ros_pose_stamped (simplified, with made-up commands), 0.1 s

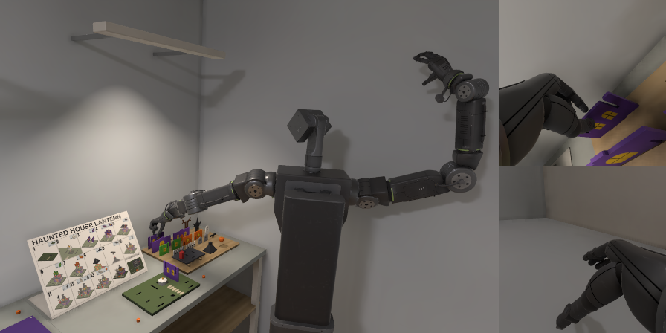R 128 -359 960, 96 28 -6, -8 45 89, 81, tips 13 -10 103, 18 89 104, 3 90 105, -11 90 102, -24 88 86. L 366 764 83, -21 19 -96, -42 -90 -9, 4, tips 12 -28 105, 13 -53 105, 5 -37 63, -9 -34 55, -18 -34 49. Base. Camera -1123 108 818, 97 11 -21, 12 -99 6
right_pose: {position: {x: 0.1285, y: -0.3595, z: 0.9599}, orientation: {x: 0.288, y: 0.668, z: 0.439, w: 0.527}}
right_gripper: {position: 0.0806}
right_thumb: {thumb_x: 0.0126, thumb_y: -0.0104, thumb_z: 0.1033}
right_index: {index_x: 0.0177, index_y: 0.0891, index_z: 0.1042}
right_middle: {middle_x: 0.0033, middle_y: 0.0897, middle_z: 0.1052}
right_ring: {ring_x: -0.0105, ring_y: 0.0900, ring_z: 0.1021}
right_little: {little_x: -0.0237, little_y: 0.0879, little_z: 0.0857}
left_pose: {position: {x: 0.3657, y: 0.7644, z: 0.0825}, orientation: {x: -0.968, y: 0.207, z: 0.123, w: 0.073}}
left_gripper: {position: 0.0041}
left_thumb: {thumb_x: 0.0123, thumb_y: -0.0278, thumb_z: 0.1046}
left_index: {index_x: 0.0130, index_y: -0.0526, index_z: 0.1050}
left_middle: {middle_x: 0.0054, middle_y: -0.0366, middle_z: 0.0625}
left_ring: {ring_x: -0.0085, ring_y: -0.0337, ring_z: 0.0553}
left_little: {little_x: -0.0182, little_y: -0.0336, little_z: 0.0492}
base: {forward: 0.0000, left: 0.0000, turn_left: 0.000}

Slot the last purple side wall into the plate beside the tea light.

right_pose: {position: {x: 0.1287, y: -0.3594, z: 0.9599}, orientation: {x: 0.289, y: 0.668, z: 0.439, w: 0.527}}
right_index: {index_x: 0.0178, index_y: 0.0890, index_z: 0.1043}
right_middle: {middle_x: 0.0033, middle_y: 0.0896, middle_z: 0.1053}
right_ring: {ring_x: -0.0106, ring_y: 0.0899, ring_z: 0.1022}
right_little: {little_x: -0.0237, little_y: 0.0878, little_z: 0.0858}
left_pose: {position: {x: 0.3662, y: 0.7642, z: 0.0738}, orientation: {x: -0.968, y: 0.208, z: 0.123, w: 0.073}}
left_gripper: {position: 0.0000}
left_thumb: {thumb_x: 0.0123, thumb_y: -0.0331, thumb_z: 0.1040}
left_index: {index_x: 0.0130, index_y: -0.0499, index_z: 0.1050}
left_middle: {middle_x: 0.0054, middle_y: -0.0366, middle_z: 0.0627}
left_ring: {ring_x: -0.0086, ring_y: -0.0342, ring_z: 0.0550}
left_little: {little_x: -0.0180, little_y: -0.0336, little_z: 0.0492}
base: {forward: -0.0001, left: 0.0003, turn_left: 0.000}
